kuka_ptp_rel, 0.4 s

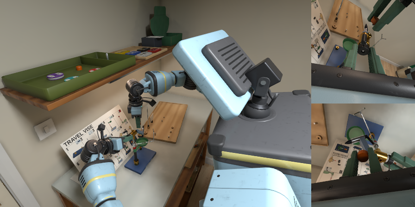R joints 119 14 -100 72 -73 90 -155, 536 -65 269, 0 -1 -100, -53 85 -1, 22. L joints 70 22 -44 74 -67 72 -43, 544 20 237, -10 -94 -32, -94 -1 34, 24. Torso joints 494. Base. Camera 86 508 782, 45 -75 -48, -87 -49 -4

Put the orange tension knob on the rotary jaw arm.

R: PTP_REL {A1 -1.02, A2 -8.08, A3 1.15, A4 -9.56, A5 0.40, A6 1.20, A7 -1.58}
R: GRIP(0.0)
L: PTP_REL {A1 0.01, A2 -0.02, A3 -0.02, A4 0.06, A5 -0.05, A6 -0.04, A7 0.07}
L: GRIP(0.0)
